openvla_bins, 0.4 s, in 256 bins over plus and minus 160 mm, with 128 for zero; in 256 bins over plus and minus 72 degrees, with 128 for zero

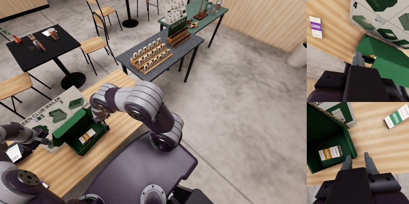R -354 120 878, -27 28 92, 73 -56 39, 40. L -613 240 729, 0 51 86, 40 -79 47, 0. Base. Camera 1751, 0 -52 -86

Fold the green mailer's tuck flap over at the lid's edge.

120 149 135 139 113 118 109 128 121 118 128 128 128 0 128 128 128
